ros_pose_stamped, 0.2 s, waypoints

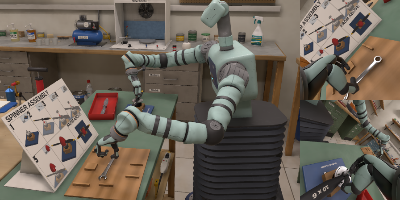R 497 -65 87, 1 0 -100, -28 96 0, 13, tips 14 21 90, 14 57 91, 5 37 62. L 587 464 46, 1 0 -100, -98 20 -1, 14, tips 14 -21 90, 14 -58 92, 5 -37 62. Base. Camera 415 1499 683, 1 -93 -36, -100 -1 -1
right_pose: {position: {x: 0.4967, y: -0.0649, z: 0.0871}, orientation: {x: -0.142, y: 0.990, z: 0.000, w: 0.003}}
right_gripper: {position: 0.0127}
right_thumb: {thumb_x: 0.0142, thumb_y: 0.0215, thumb_z: 0.0899}
right_index: {index_x: 0.0143, index_y: 0.0568, index_z: 0.0914}
right_middle: {middle_x: 0.0055, middle_y: 0.0367, middle_z: 0.0623}
left_pose: {position: {x: 0.5868, y: 0.4639, z: 0.0456}, orientation: {x: -0.634, y: 0.773, z: -0.002, w: 0.003}}
left_gripper: {position: 0.0142}
left_thumb: {thumb_x: 0.0139, thumb_y: -0.0207, thumb_z: 0.0902}
left_index: {index_x: 0.0143, index_y: -0.0585, index_z: 0.0916}
left_middle: {middle_x: 0.0048, middle_y: -0.0366, middle_z: 0.0625}
base: {forward: 0.0000, left: 0.0000, turn_left: 0.000}

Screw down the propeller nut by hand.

right_pose: {position: {x: 0.4956, y: -0.0631, z: 0.0875}, orientation: {x: -0.527, y: 0.850, z: 0.003, w: 0.000}}
right_gripper: {position: 0.0128}
right_index: {index_x: 0.0144, index_y: 0.0576, index_z: 0.0916}
right_middle: {middle_x: 0.0055, middle_y: 0.0368, middle_z: 0.0619}
left_pose: {position: {x: 0.5859, y: 0.4645, z: 0.0462}, orientation: {x: -0.635, y: 0.773, z: -0.004, w: 0.002}}
left_gripper: {position: 0.0144}
left_thumb: {thumb_x: 0.0141, thumb_y: -0.0201, thumb_z: 0.0903}
left_index: {index_x: 0.0138, index_y: -0.0584, index_z: 0.0916}
base: {forward: 0.0001, left: 0.0000, turn_left: 0.000}
